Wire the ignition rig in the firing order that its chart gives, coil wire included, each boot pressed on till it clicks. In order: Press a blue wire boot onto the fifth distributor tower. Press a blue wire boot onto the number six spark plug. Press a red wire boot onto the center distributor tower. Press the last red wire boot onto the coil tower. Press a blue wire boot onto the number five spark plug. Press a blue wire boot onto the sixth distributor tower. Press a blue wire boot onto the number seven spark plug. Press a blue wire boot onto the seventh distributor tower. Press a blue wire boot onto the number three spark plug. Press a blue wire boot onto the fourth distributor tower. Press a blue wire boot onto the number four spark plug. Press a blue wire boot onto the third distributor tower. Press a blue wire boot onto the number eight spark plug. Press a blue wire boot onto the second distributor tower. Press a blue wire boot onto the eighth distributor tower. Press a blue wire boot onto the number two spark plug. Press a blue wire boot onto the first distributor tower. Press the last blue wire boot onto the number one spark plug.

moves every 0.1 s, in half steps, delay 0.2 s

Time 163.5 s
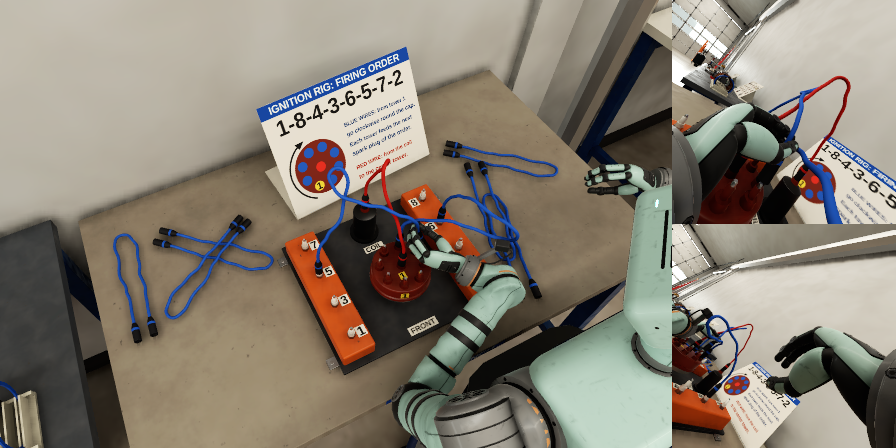C555 R626704413414548514452413502022t512522604i520557605m505557605e722694355 L536714395456496590587522544000t518464603i519450605m505454604e531743312

hold
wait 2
L499500498e492498506
L497502500e491498505
L496504498
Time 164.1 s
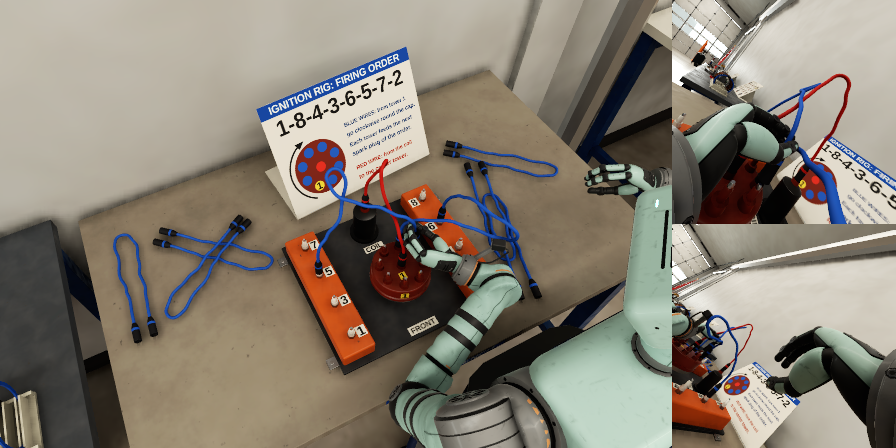C555 R626704413414548514452413502022t512522604i520557605m505557605e722694355 L535714395456496590587522544000t517464603i519450605m505454604e529743313

L497506497
L500506497
L500506497t496496499i500505499m499502499
L500508497t497494498
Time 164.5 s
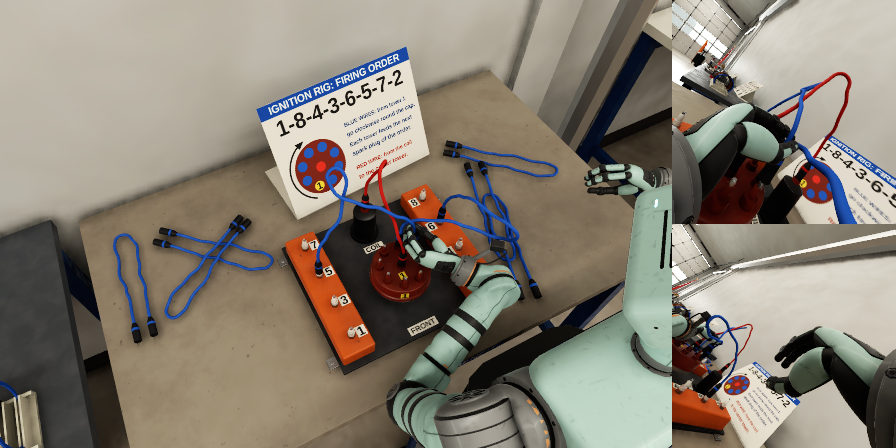C555 R626704413414548514452413502022t512522604i520557605m505557605e722694355 L534716395456496590587522544000t517464603i519450605m506454604e529743313

L500510497t497492497i499506498m499503498
L500510497t497490496i499507498m500504498
L500510497t497488495i499508497m500505498
L502510499
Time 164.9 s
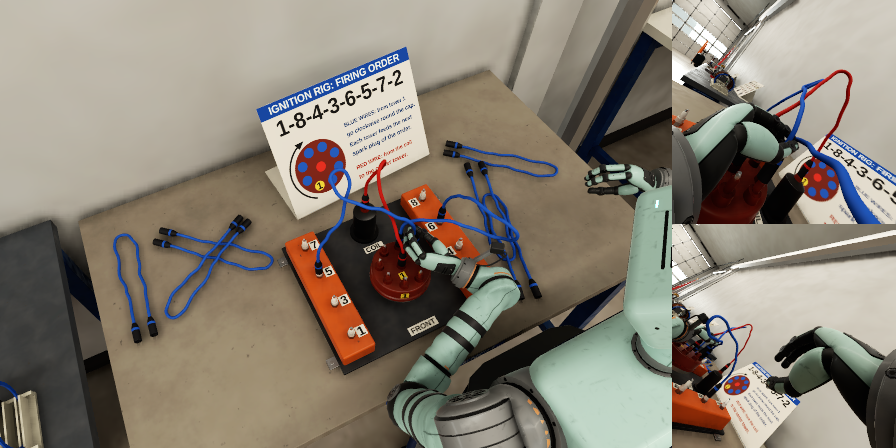C555 R626704413414548514452413502022t512522604i520557605m505557605e722694355 L535718395456496590587522544000t517463603i520451605m505454604e529743312

L502510499
Li498509497
hold
L497496497m499505497
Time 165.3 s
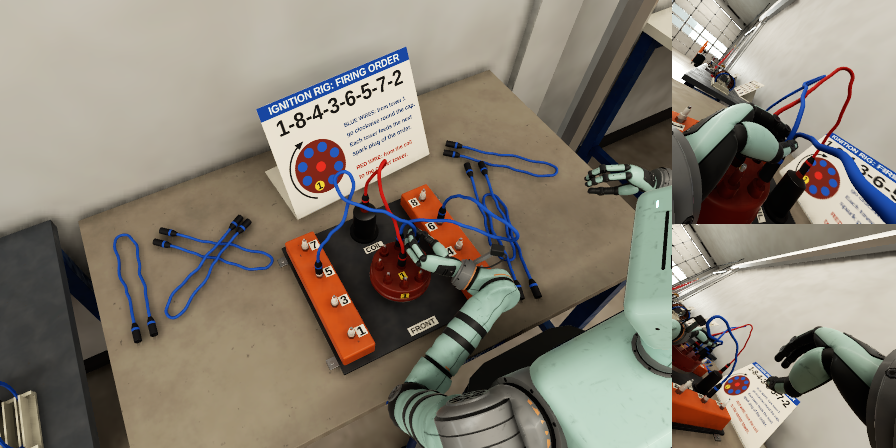C555 R626704413414548514452413502022t512522604i520557605m505557605e722694355 L535719395456496590587522544000t517462602i520450605m506454604e529743312

hold
hold
hold
hold
